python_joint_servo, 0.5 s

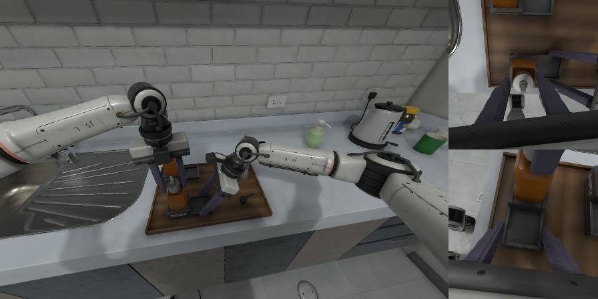R joints 72 35 -82 96 -89 60 -31, 475 -12 898, 3 54 -84, 100 -6 0, 71. L joints 92 21 -83 88 -88 98 73, 481 70 1004, 0 0 -100, 12 -99 0, 49. Torso joints 381. Base. Camera 155 -18 1365, 78 -17 -60, -21 -98 0
right.servo_j([1.250, 0.611, -1.427, 1.679, -1.549, 1.051, -0.542])
right.gripper.move(0.071)
left.servo_j([1.609, 0.372, -1.445, 1.529, -1.536, 1.711, 1.278])
left.gripper.move(0.049)
torso.move(0.381)
base.move(0.000, 0.000, 0.000)

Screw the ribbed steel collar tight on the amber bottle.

right.servo_j([1.250, 0.610, -1.427, 1.679, -1.549, 1.051, -0.542])
right.gripper.move(0.065)
left.servo_j([1.610, 0.372, -1.445, 1.529, -1.535, 1.710, 1.367])
left.gripper.move(0.029)
